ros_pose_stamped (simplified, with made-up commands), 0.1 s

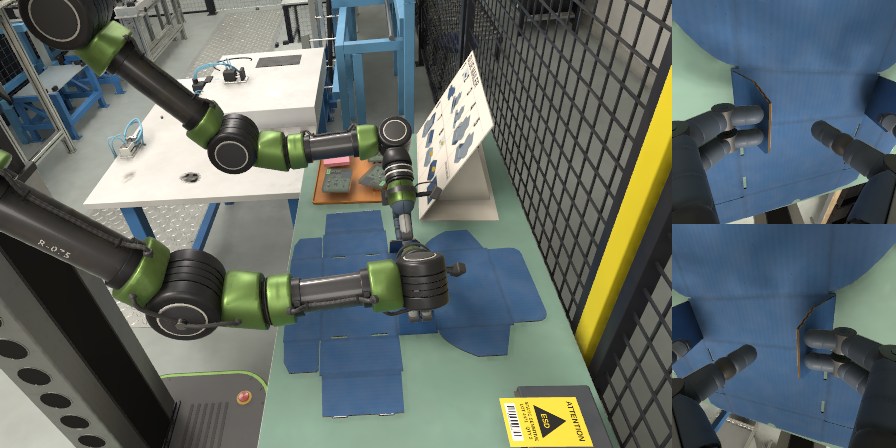R 659 -37 63, 4 31 -95, 2 -95 -31, 42, tips 0 -33 129, 12 26 129, -12 26 128. L 657 108 62, 5 -31 -95, -1 -95 31, 42, tips 0 33 129, 12 -26 129, -12 -26 128. Base. Camera 577 -667 788, -7 77 -64, 100 0 -10
right_pose: {position: {x: 0.6594, y: -0.0370, z: 0.0626}, orientation: {x: -0.988, y: -0.008, z: -0.022, w: 0.156}}
right_gripper: {position: 0.0420}
right_thumb: {thumb_x: 0.0000, thumb_y: -0.0334, thumb_z: 0.1293}
right_index: {index_x: 0.0115, index_y: 0.0259, index_z: 0.1286}
right_middle: {middle_x: -0.0115, middle_y: 0.0256, middle_z: 0.1281}
left_pose: {position: {x: 0.6569, y: 0.1085, z: 0.0624}, orientation: {x: 0.987, y: -0.002, z: 0.024, w: 0.157}}
left_gripper: {position: 0.0421}
left_thumb: {thumb_x: 0.0000, thumb_y: 0.0334, thumb_z: 0.1294}
left_index: {index_x: 0.0115, index_y: -0.0259, index_z: 0.1286}
left_middle: {middle_x: -0.0115, middle_y: -0.0256, middle_z: 0.1284}
base: {forward: 0.0000, left: 0.0000, turn_left: 0.000}

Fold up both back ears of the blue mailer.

right_pose: {position: {x: 0.6608, y: -0.0072, z: 0.0523}, orientation: {x: -0.964, y: -0.017, z: -0.036, w: 0.263}}
right_gripper: {position: 0.0454}
right_thumb: {thumb_x: 0.0000, thumb_y: -0.0336, thumb_z: 0.1290}
right_index: {index_x: 0.0115, index_y: 0.0309, index_z: 0.1306}
right_middle: {middle_x: -0.0115, middle_y: 0.0286, middle_z: 0.1321}
left_pose: {position: {x: 0.6583, y: 0.0790, z: 0.0521}, orientation: {x: 0.964, y: -0.005, z: 0.038, w: 0.263}}
left_gripper: {position: 0.0448}
left_thumb: {thumb_x: 0.0000, thumb_y: 0.0339, thumb_z: 0.1299}
left_index: {index_x: 0.0115, index_y: -0.0299, index_z: 0.1306}
left_middle: {middle_x: -0.0115, middle_y: -0.0286, middle_z: 0.1313}
base: {forward: 0.0008, left: -0.0001, turn_left: 0.000}
